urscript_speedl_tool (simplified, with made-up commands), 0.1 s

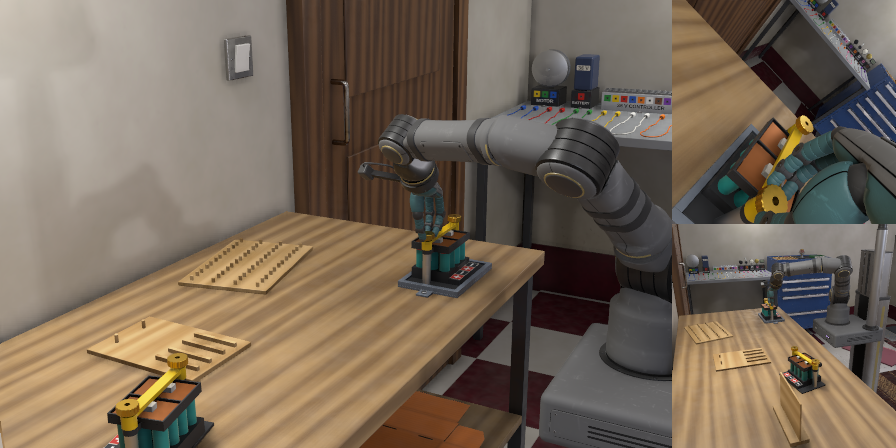R 148 468 1410, 0 100 0, 55 0 83, 19, tips 13 24 104, 20 55 105, 5 56 105. Base. Camera 573, -1 30 95, 100 3 0

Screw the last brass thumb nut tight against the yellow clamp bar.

speedl(in_tool([0.004, 0.000, 0.006, 0.06, 0.00, 1.59]), a=5)
rq_move(242)
set_thumb([0.000, 0.000, 0.000])
set_index([0.000, 0.000, 0.000])
set_middle([0.000, 0.000, 0.000])
set_base([0.000, 0.000, 0.00])
